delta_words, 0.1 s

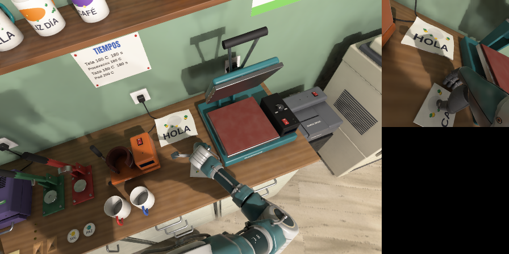R -81 932 387, -10 99 -12, 6 13 99, 43, tips 15 18 125, 21 75 125, 4 76 125, -12 76 121, -28 78 110. Camera 951, -10 85 52, 99 12 0

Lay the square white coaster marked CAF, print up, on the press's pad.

R right 2 down 1 near 18 tipaway 0 open 1t500500500i500500500m500501500r500500500
